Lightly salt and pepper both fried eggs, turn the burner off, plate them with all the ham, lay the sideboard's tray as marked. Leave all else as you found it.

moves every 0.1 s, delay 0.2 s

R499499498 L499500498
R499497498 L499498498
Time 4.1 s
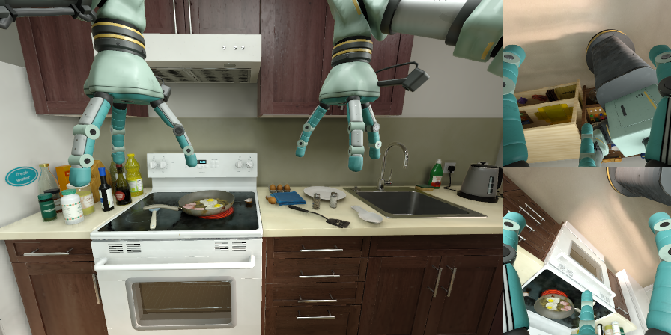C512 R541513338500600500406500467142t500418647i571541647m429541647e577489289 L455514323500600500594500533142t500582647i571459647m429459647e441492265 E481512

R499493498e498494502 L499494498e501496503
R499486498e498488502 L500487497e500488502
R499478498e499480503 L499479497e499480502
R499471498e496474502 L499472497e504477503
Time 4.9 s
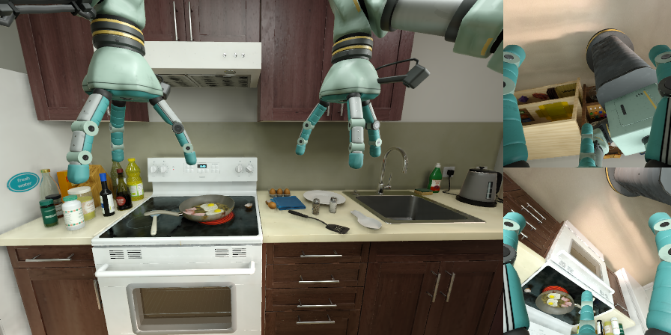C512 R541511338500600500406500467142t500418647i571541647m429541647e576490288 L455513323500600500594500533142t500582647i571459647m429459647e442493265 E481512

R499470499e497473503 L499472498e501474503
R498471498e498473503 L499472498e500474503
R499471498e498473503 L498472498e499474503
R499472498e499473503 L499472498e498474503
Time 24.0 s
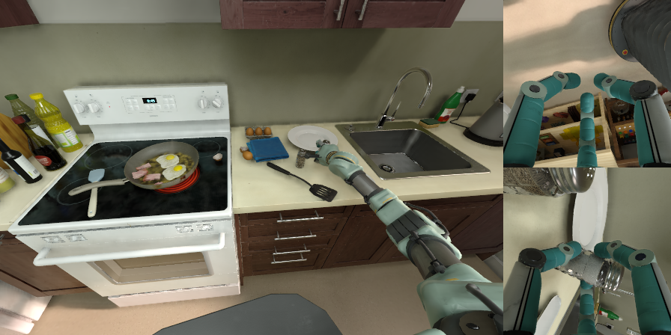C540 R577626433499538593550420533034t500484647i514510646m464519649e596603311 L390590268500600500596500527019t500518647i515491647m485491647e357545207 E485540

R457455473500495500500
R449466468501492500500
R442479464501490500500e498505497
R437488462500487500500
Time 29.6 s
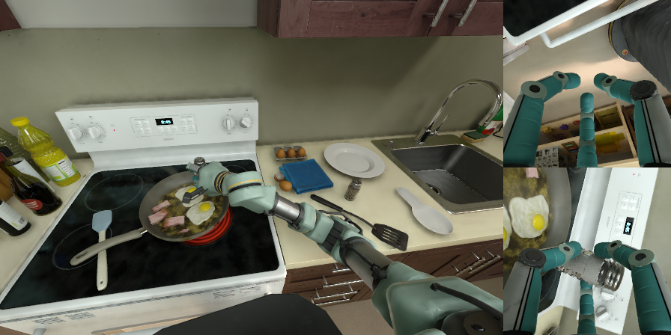C541 R458601362433538564511420559034t500484647i514510645m464519649e557615315 L391591268500600500596500527019t500518647i515491647m485491647e358545207 E485540

hold
hold
hold
hold
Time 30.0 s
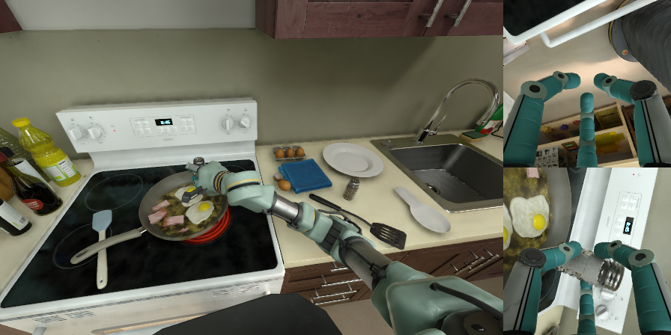C540 R457601363433538564511420559034t500484647i514510645m464519649e556615316 L390591269500600500596500527019t500518647i515491647m485491647e357545208 E485540

hold
hold
hold
R501499499504499497500
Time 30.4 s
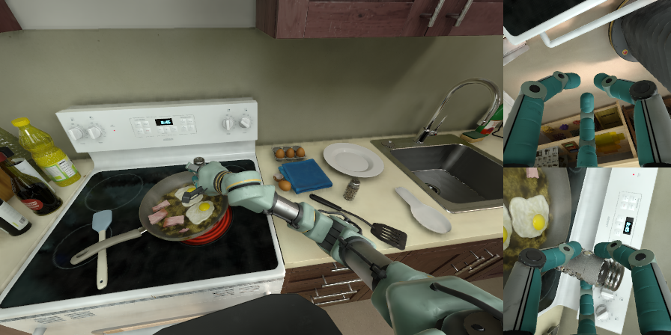C540 R457601363433538564511420559034t500484647i514510645m464519649e556615316 L391591269500600500596500527019t500518647i515491647m485491647e357545208 E485540

R501498499510498494500
R502498499520496488500
R503498499530494481500
R503499498540491475500
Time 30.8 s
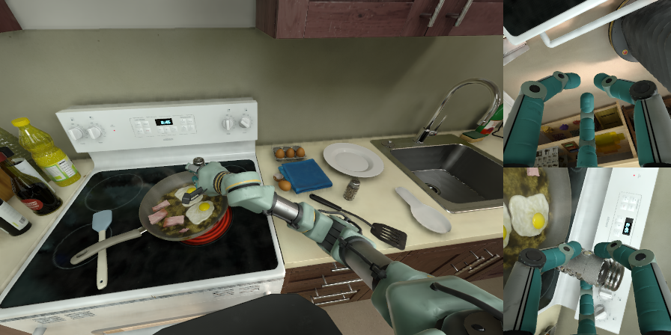C540 R457601363434537565508417556034t500484647i514510645m464519649e556615316 L391591269500600500596500527019t500518647i515491647m485491647e357545208 E485540

R503499498546490471500e519485510
R503500499550489469500
R503500500551489467500
R503501500551489466500e520475514
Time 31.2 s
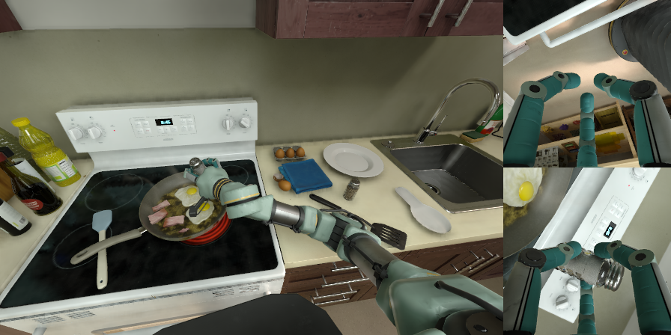C540 R457601363435526572482403518034t500483647i514510645m464519649e560612318 L391591269500600500596500527019t500518647i515491647m485491647e357545208 E485540

R503501499551489465500
R503502499550490463500
R503505499549493460500e508468517
R502508500548496457500e501466519
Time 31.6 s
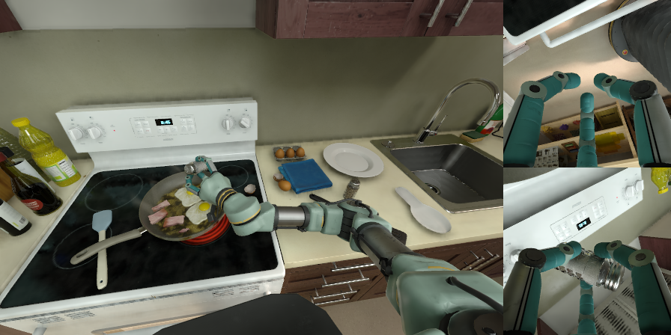C540 R457601363432507573449424460034t500483647i514510646m464519649e567605322 L391591269500600500596500527019t500518647i515491647m485491647e357545208 E485540

R501510499548498454500e495465519
R501511500547499453500e491466518
R501511499547500453500e487467516
R502511500544500456500e486470514
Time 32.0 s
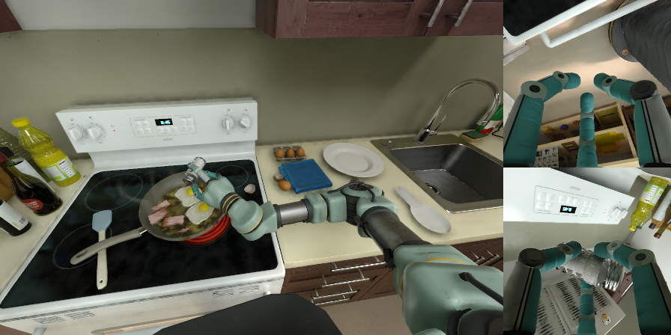C540 R458604363429500570430488429034t500484647i514510646m465520649e569594328 L391591269500600500596500527019t500518647i515491647m485491647e357545208 E485540

R502509499539500461500e485475511
R502506499530500471500e488481508
R501496501520500480500
R497456510511500489500
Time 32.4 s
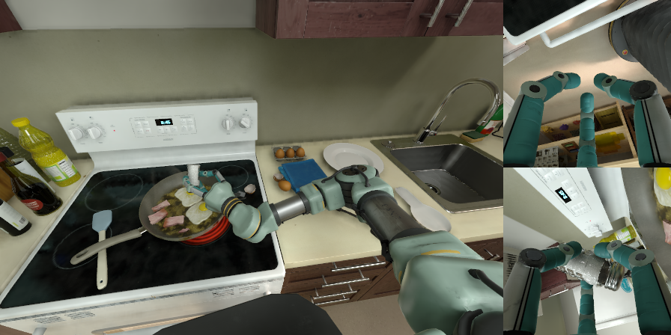C540 R458608363429500570443557441034t500484647i514510646m465520649e565584333 L391591269500600500596500527019t500518647i515491647m485491647e357545208 E485540

R494424516e499441513
R498464506e498475506
R504525492e497518496
R503520494e498514498
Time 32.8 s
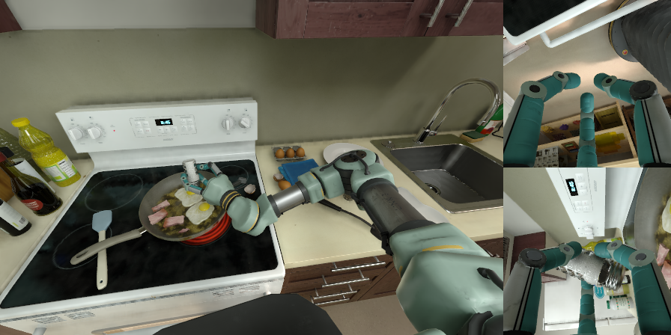C540 R457599366429500570455577454034t500484646i514511646m465520649e563573336 L391591268500600500596500527019t500518647i515491647m485491647e357545208 E485540

R499469505e498480503
R499478503e498487503
R504528491e498522495
R503520494e498514498
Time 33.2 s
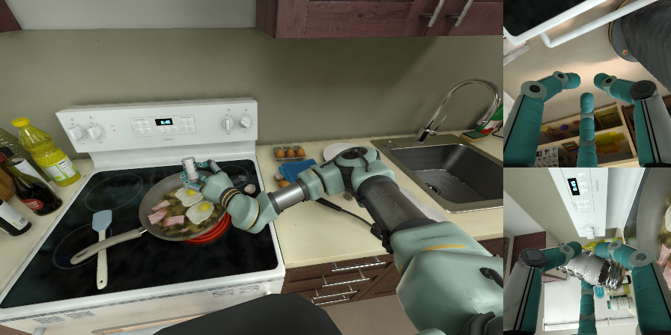C540 R457598366429500570455577454034t500484646i514511646m465521649e563572336 L391591269500600500596500527019t500518647i515491647m485491647e357545208 E485540

R499470505e499481503
R500478504e499486503
R505536490e498527494
R508565483e497547490
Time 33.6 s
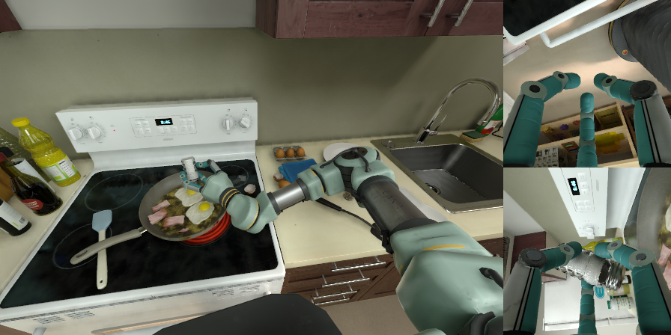C540 R456597366429500570455577454034t500484646i514511646m465521649e563572336 L391591268500600500596500527019t500518647i515491647m485491647e357545208 E485540

R505545489
R496513505
R486502518
R474499534
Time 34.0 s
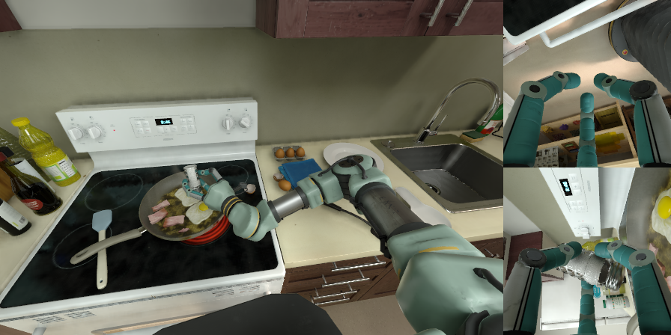C540 R458608363429500570455577454034t500484646i514511646m465521649e563580334 L391590269500600500596500527019t500518647i515491647m485491647e357544208 E485540

R466498544e462489505
R467497545e461489504
R472490538e468487503
R480453533e480463507
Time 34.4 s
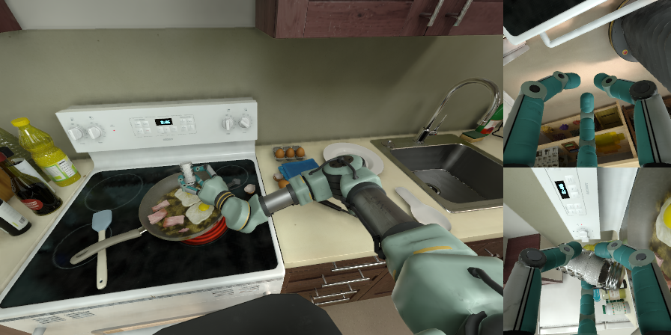C540 R450609372429500570455577454034t500484646i514511646m465521649e556579335 L391590269500600500596500527019t500518647i515491647m485491647e357545208 E485540

R487422527e490444509
R497462509e495473505
R505525492e498520496
R504520493e498516498
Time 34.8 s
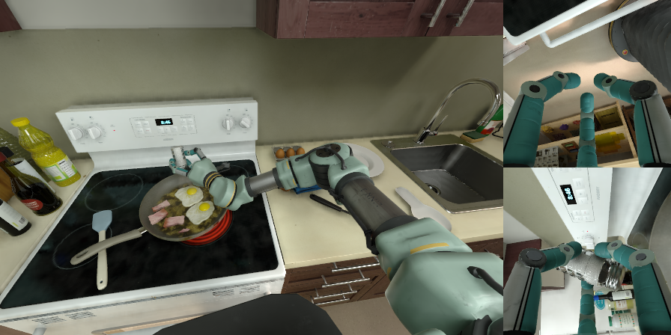C541 R442603383429500570455577454034t500484646i514511646m465521649e548569337 L391591268500600500596500527019t500518647i515491647m485491647e358544207 E485540

R499470506e496480503
R499477504e498487502
R504529491e497522496
R503520493e497515498
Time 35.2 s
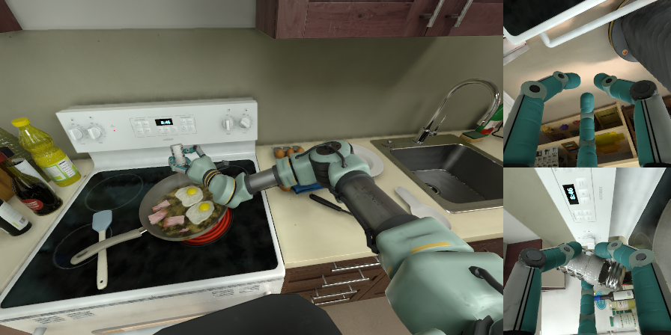C540 R442598385429500570455577454034t500484646i514511646m465521649e548569337 L391591268500600500596500527019t500518647i515491647m485491647e357545208 E485540

R499469505e499480502
R500478504e498488502
R506535490e497527495
R508566483
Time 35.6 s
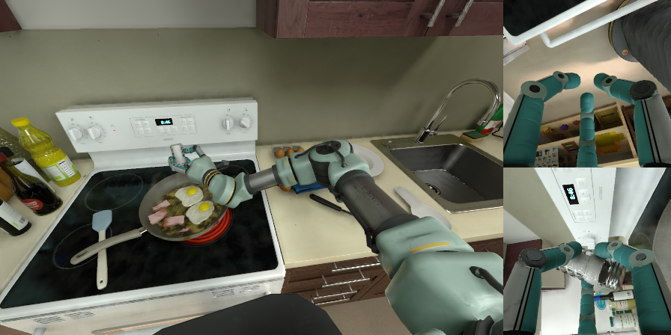C540 R441598385429500570455577454034t500484646i514511646m465521649e548568337 L391591268500600500596500527019t500518647i515491647m485491647e357545208 E485540

R506545488499500502500
R503511496493500508500
R502497498484500516500
R502491498473500527500
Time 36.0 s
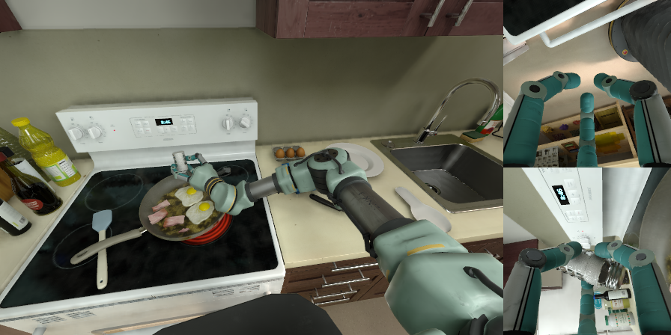C540 R443609382429500570455576454034t500484646i514511646m465521649e548577336 L391591268500600500596500527019t500518647i515491647m485491647e357545208 E485540

R501487498464500536500e509521494
R501486499458500542500e509525492
R502485499455500545500e509527490
R502485499455500545500e508531488
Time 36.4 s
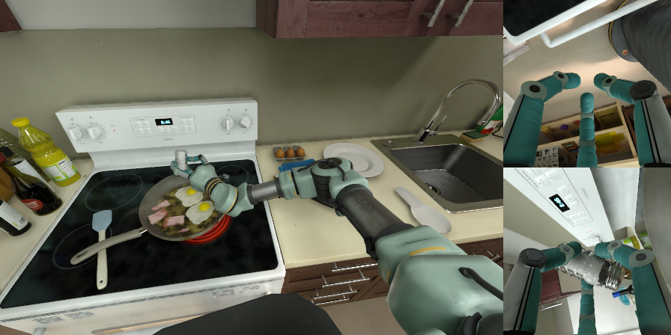C540 R443608382429500570442555441034t500484646i514511646m465521649e551582334 L391591268500600500596500527019t500518647i515491647m485491647e357545208 E485540

R502485499456500544500e505531487
R502487499463500538500e502527488
R502489499471500530500e501521490
R501493499483500518500e498512494
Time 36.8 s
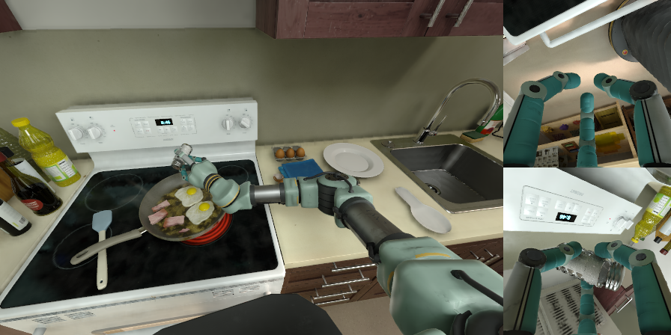C540 R443603382429501570432478431034t500484646i514511646m465520649e554592331 L391591268500600500596500527019t500518647i515491647m485491647e357545208 E485540

R501496499492500509500
hold
hold
hold
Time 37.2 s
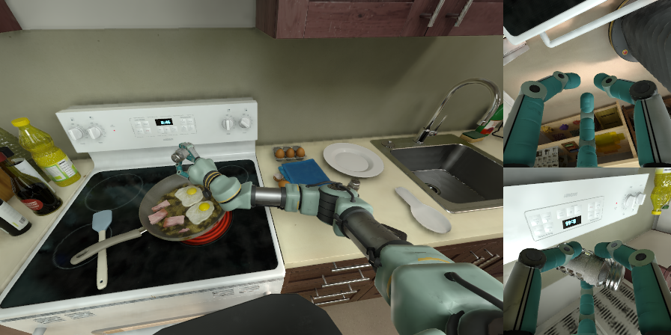C540 R443601382429500570442443441034t500484646i514511646m465520649e554597328 L391591268500600500596500527019t500518647i515491647m485491647e357545208 E485540

R507498499500501501500
R516498500499503503500
R531499501499507507500
R546500503498510511500e526523485
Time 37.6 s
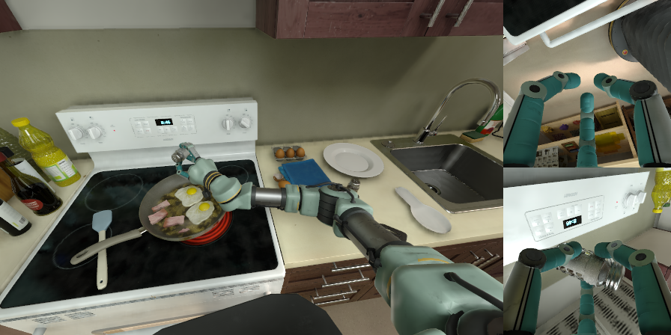C540 R444601382429500571443442442034t500484646i514511646m465520649e554597328 L391591268500600500596500527019t500518647i515491647m485491647e357545208 E485540

R561501504498513514500e534528479
R570501505497515517500e538529475
R575501505497516518500e538529471
R576501505497517518500e536526470
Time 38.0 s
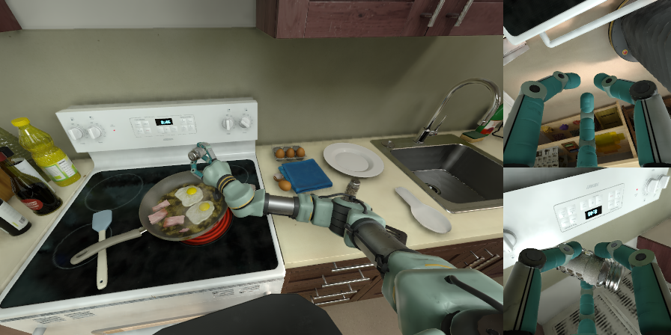C540 R459601384438494578444434450034t500484646i514511646m465520649e563604324 L391591268500600500596500527019t500518647i515491647m485491647e357544208 E485540

R576501506497517518500e534523470
R576501506497517518500e531520470
R576501506497517519500e529518471
R576500506497517519500e527515472
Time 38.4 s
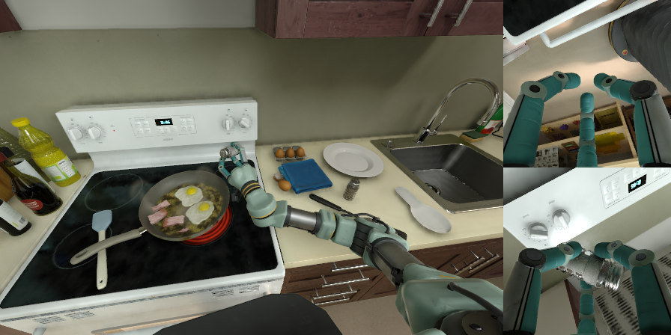C540 R481602386454487588450422462034t500484646i514511646m465520649e576613314 L391590269500600500596500527019t500518647i515491647m485491647e357545208 E485540

R576500506497517518500e525512473
R576500506497517518500e523510474
R576501507497517518500e522507476
R576501506497517518500e520506478
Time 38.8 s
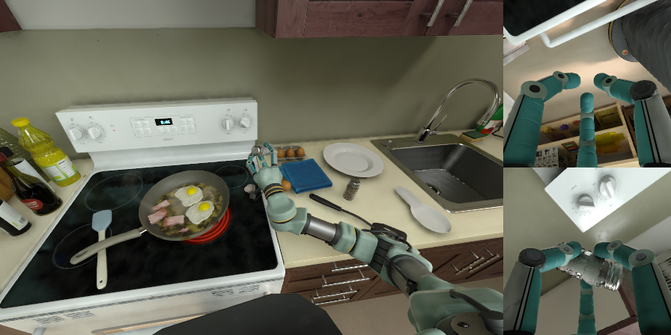C540 R510602389478483596463410476034t500484646i514510645m465520649e586618304 L390590269500600500596500527019t500518647i515491647m485491647e357545208 E485540

R576501507497517518500e518504480
R575500506497517518500e516503481
R575500507497517518500e515502483
R575500506497517518500e514501485
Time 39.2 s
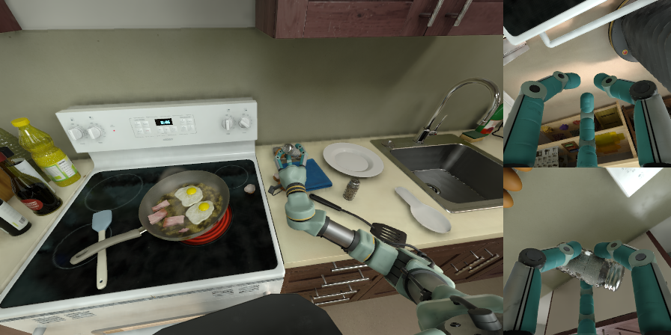C540 R536603392500485599479403485034t500484647i514510645m464520649e594620296 L390591269500600500596500527019t500518647i515491647m485491647e357545208 E485540

R576501507497517518500e513500488
R576500507497517518500e512498490
R576500507496517518500e510497493
R576500507496517518500e509495495
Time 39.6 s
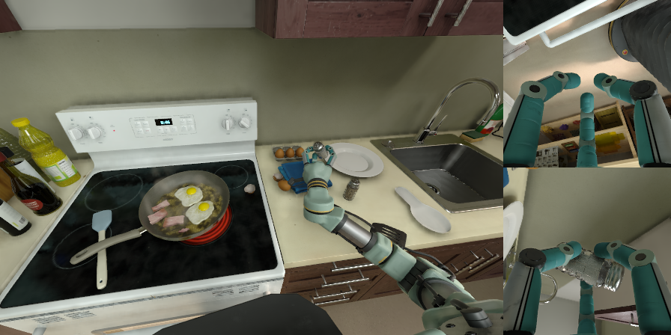C540 R561604395521491597497400491034t500484647i514510645m464519649e599620290 L390591269500600500596500527019t500518647i515491647m485491647e357545208 E485540

R576499507496517518500e509494498
R576499507497517518500e508493501
R575499507497517518500e507492504
R575499506497517518500e506490507
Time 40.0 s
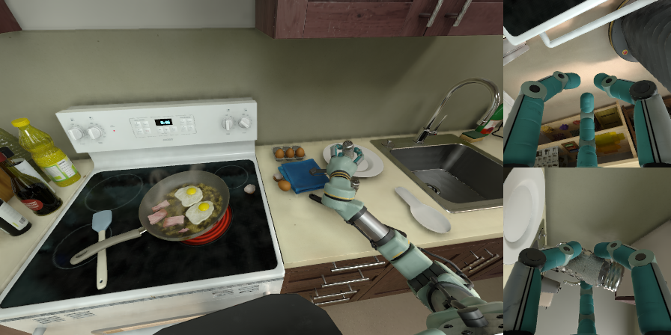C540 R587605398541502591517402494034t500484647i514510645m464519649e603619288 L390591269500600500596500527019t500518647i515491647m485491647e357545208 E485540

R576499507497517518500e506488510
R576499507496517518500e505485513
R576500507496517518500e505483516
R575499507496517518500e504480519
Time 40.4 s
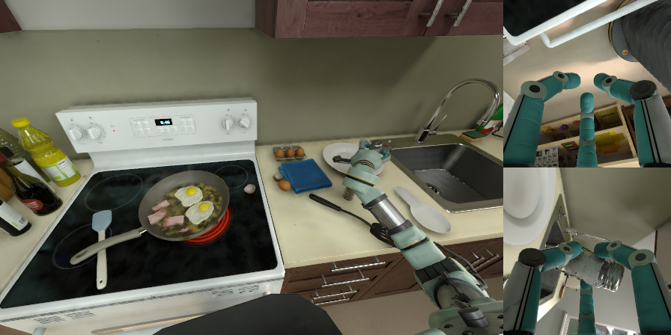C540 R613605400556515581536407493034t500484647i514510645m464519649e606615289 L390591269500600500596500527019t500518647i515491647m485491647e357545208 E485540

R574504506497515517500e505479519
R571510506498513515500e506479517
R566522505498510510500e507481512
R560532504499506507500
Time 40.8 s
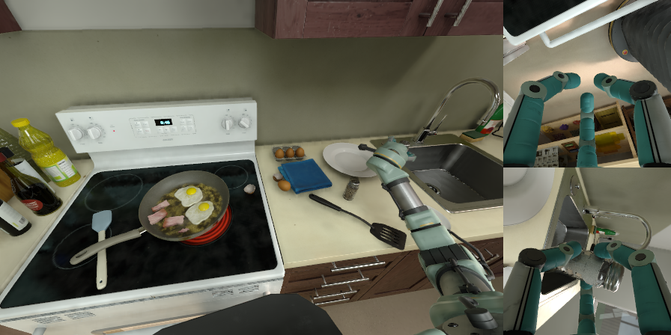C540 R638607403565531569552416488034t500484647i514510645m464519649e608609294 L390591269500600500596500527019t500518647i515491647m485491647e357545208 E485540

R551543503499503503500
R542547502
R529546501
R518542501
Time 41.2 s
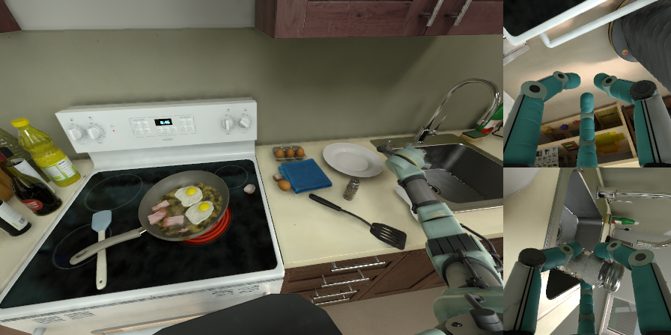C540 R658619405568538563558420485034t500484647i514510645m464519649e610604297 L390590269500600500596500527019t500518647i515491647m485491647e357545208 E485540

R507533500
R501525499
R499514498
R499508498
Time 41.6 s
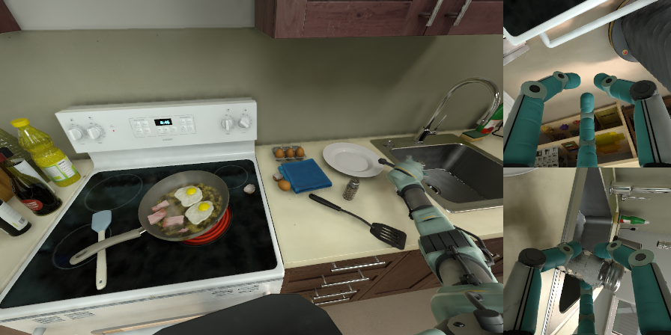C540 R665633405568538563558420485034t500484647i514510645m464519649e608604299 L390590269500600500596500527019t500518647i515491647m485491647e356545208 E485540

hold
hold
hold
hold
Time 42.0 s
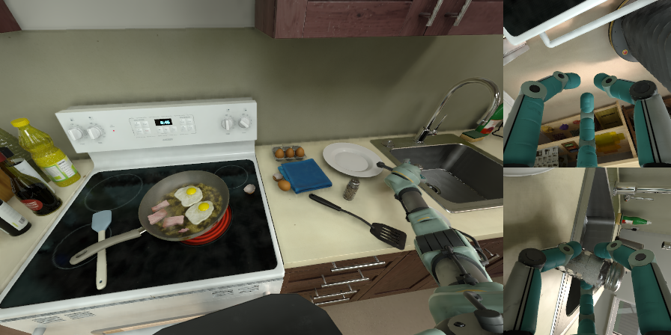C540 R665636405568537564558420486034t500484647i514510645m464520649e607605300 L390590269500600500596500527019t500518647i515491647m485491647e357545208 E485540

hold
R499499498
R498499498
hold
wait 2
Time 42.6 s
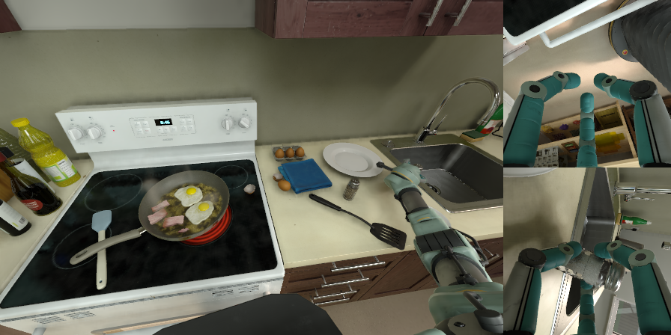C540 R665636405568537564558420486034t500484647i514510645m465520649e607605300 L390590269500600500596500527019t500518647i515491647m485491647e357545208 E485540

Rt500498500i502497501m492505500
Ri503496502m481511499
Rt500497501i503494503
Rt500499500i501498501m481511498
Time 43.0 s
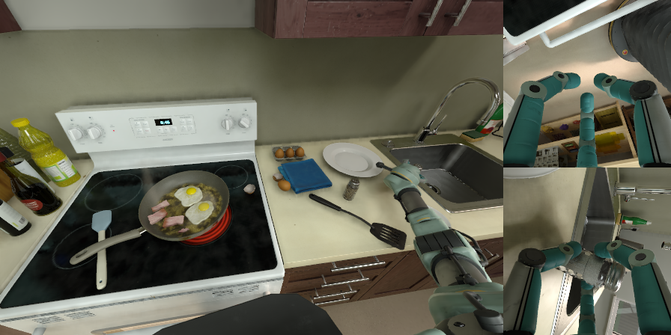C540 R664636405568537564558420486035t500484646i514510646m464521649e606605300 L390590269500600500596500527019t500518647i515491647m485491647e357545208 E485540

Ri499501500m489506499
Rt500501500i498502499m495503500
Rt500501500i499502499m500500499
Ri498502499
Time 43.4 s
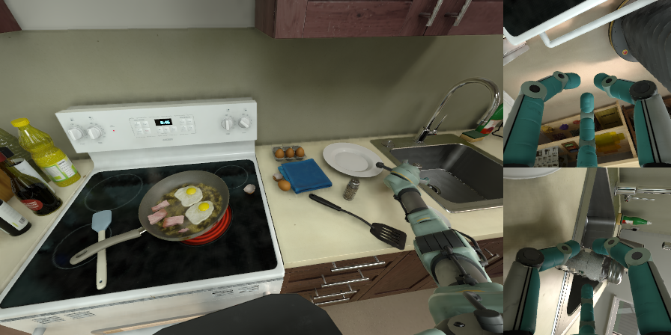C540 R664636405568537564558420486053t500482647i516507648m441534648e606605300 L390590269500600500596500527019t500518647i515491647m485491647e357545208 E485540

Ri498503498
Ri498504498
hold
Ri501500500
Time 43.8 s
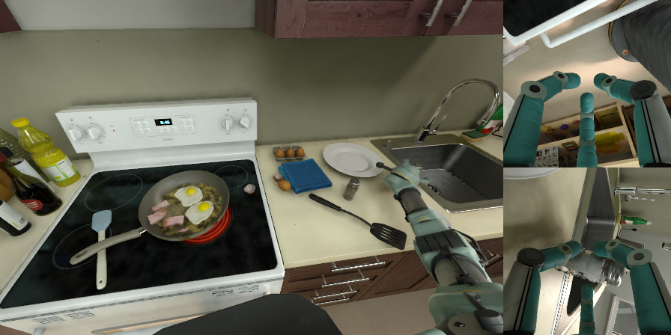C540 R664636405568537564558420486051t500482647i514509646m443533647e606605300 L390590269500600500596500527019t500518647i515491647m485491647e357545208 E485540

Ri501498501
hold
Ri500498502
R498497499i500499501
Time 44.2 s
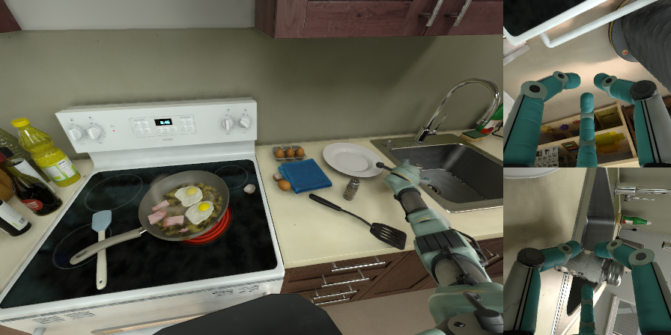C540 R664636405568537564558420486052t500482647i515509646m442533647e607605300 L390590269500600500596500527019t500518647i515491647m485491647e357545208 E485540

R496495500
R492489499
R488482497e504500495
R485472493e509501489
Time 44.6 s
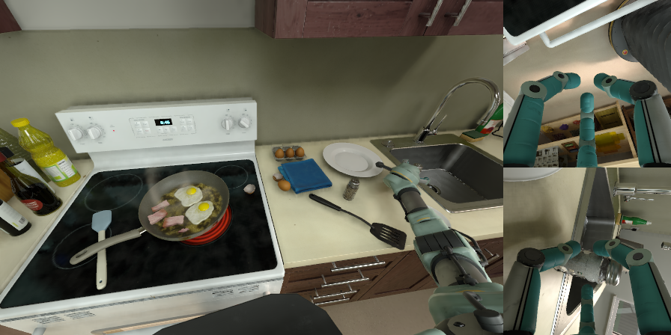C540 R664636405568537563558420486052t500482647i515508647m442533647e606605300 L390590269500600500596500527019t500518647i515491647m485491647e357545208 E485540

R483462489e512500487
R482453486e512500486
R480447484e511498488
R474447482499498501500
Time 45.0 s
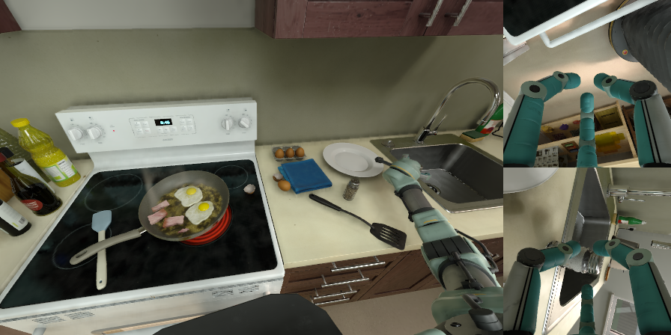C540 R659627403568537564558420486052t500482647i515508647m442533647e609606297 L390591269500600500596500527019t500518647i515491647m485491647e357545208 E485540

R464455479499497501500
R452467475498494502500
R441480471497493502500e494519486
R433489469497491502500e489524486
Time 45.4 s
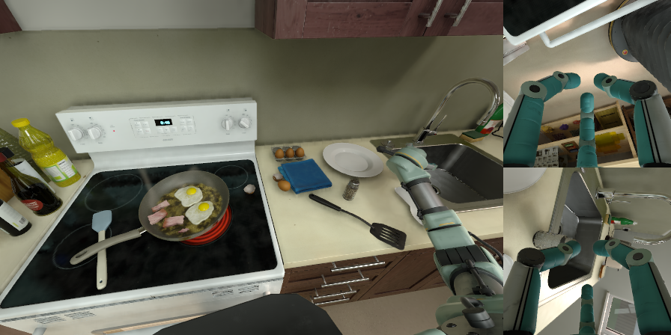C540 R649611398566538565559420488052t500482647i515508647m442533647e613606292 L390591269500600500596500527019t500518647i515491647m485491647e357545208 E485540

R429494468496491502500e483526488
R427497467496490503500e477528492
R426497467496490503500e471528496
R426497467497490503500e466529499
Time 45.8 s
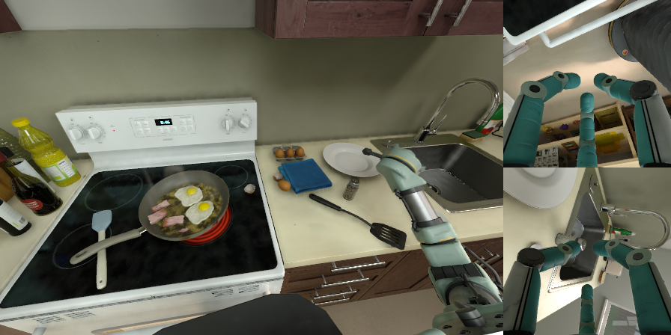C540 R627607388558543569561421497052t500482647i515508647m442533647e610613287 L390590269500600500596500527019t500518647i515491647m485491647e357545208 E485540

R428497468497490503500e460529503
R433497471497491503500e458526506
R441498474497492503500e458522507
R456498481498494502500e465516507
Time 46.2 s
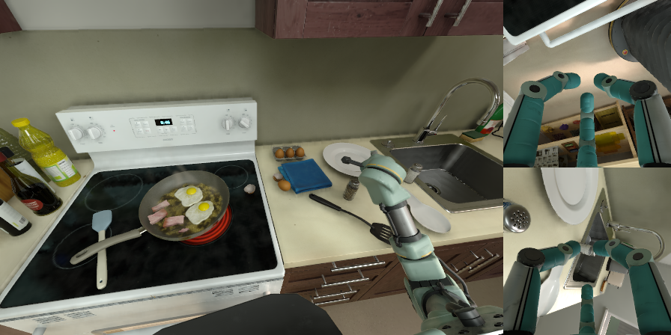C540 R603606377548547574564423507052t500482647i515508647m442533647e601622285 L390591269500600500596500527019t500518647i515491647m485491647e357544208 E485540

R471499487e474510505
R485499493499498501500e486505504
hold
hold
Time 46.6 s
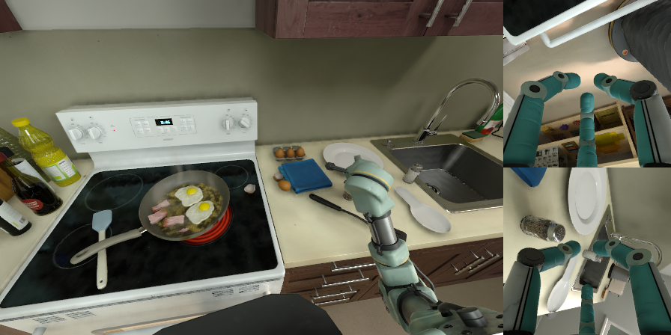C540 R589606371543549576564425513052t500482647i515508647m442533647e589629287 L390591269500600500596500527019t500518647i515491647m485491647e357544208 E485540

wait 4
R502500500
hold
hold
hold
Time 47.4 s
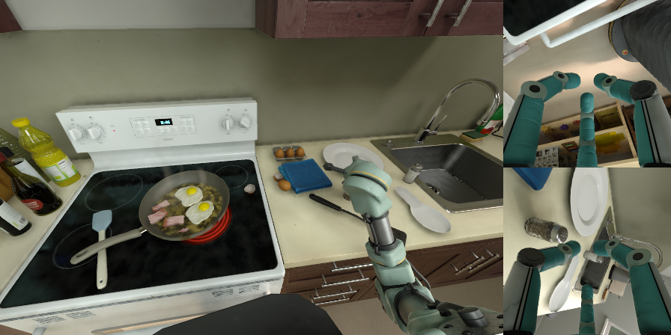C540 R587606371542550576565425514052t500482647i515508647m442533647e587629287 L390591269500600500596500527019t500518647i515491647m485491647e357545208 E485540

hold
R499502500
R497506501
R495514502
R495521502
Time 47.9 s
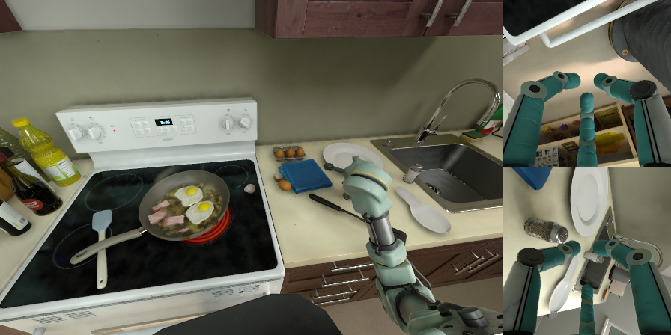C540 R588606371542550576565425514052t500482647i515508647m442533647e588629287 L390591269500600500596500527019t500518647i515491647m485491647e357545208 E485540

R496525502
R498524501e511501486
R499519500
R500513499
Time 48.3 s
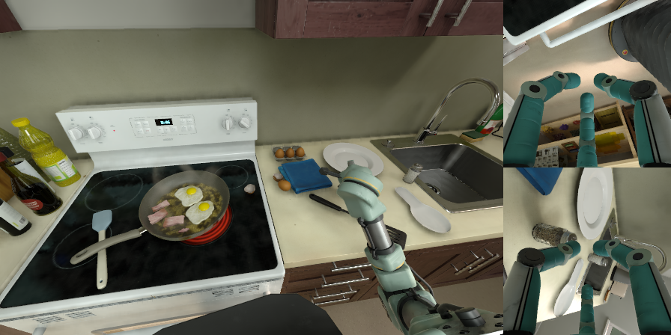C540 R586612372542550576565425514052t500482647i515508647m442533647e589630283 L390591269500600500596500527019t500518647i515491647m485491647e357545208 E485540

hold
hold
hold
hold
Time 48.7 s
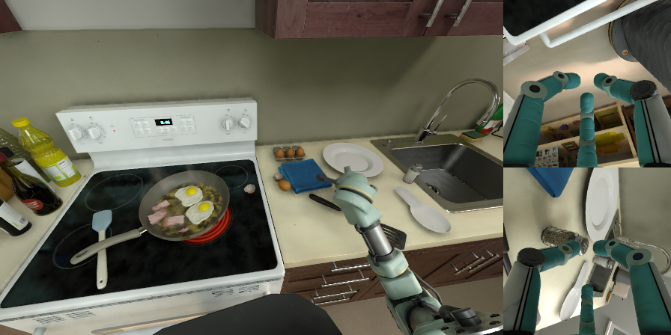C540 R585618372542550576565425514052t500482647i515508647m442533647e591631280 L390591269500600500596500527019t500518647i515491647m485491647e357545208 E485540

R502502501
R503507503
R505515507
R506522511
R508528514e513495496
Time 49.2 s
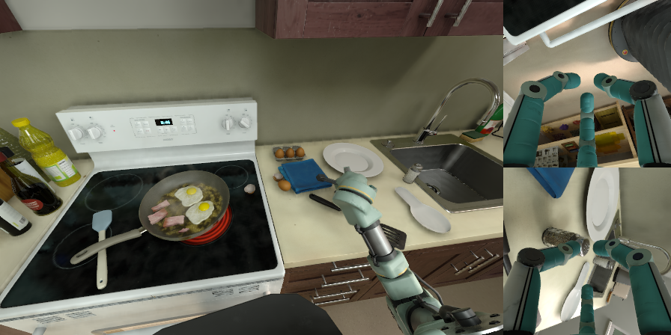C540 R585619372542550576565425514052t500482647i515508647m442533647e592631280 L390591269500600500596500527019t500518647i515491647m485491647e357545208 E485540

R509532516e513494497
R510531516e512493498
R511527514e510494499
R511519509
